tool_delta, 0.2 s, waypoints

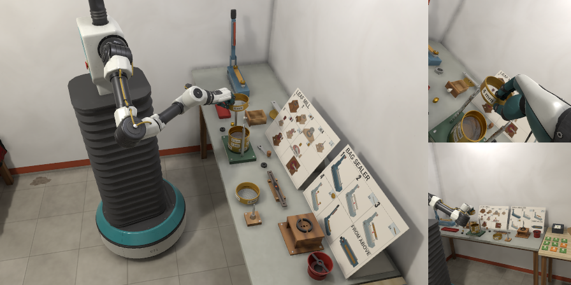R 64 937 1372, 42 87 25, 74 -49 45, 1, tips 15 38 124, 25 53 126, 7 54 125, -10 43 56, -22 42 51. Base. Camera 1215, 0 65 76, 100 0 0

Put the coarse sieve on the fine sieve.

R491493508502497509499t502515495i497493497m499492496r500500500l501498501 B499500499
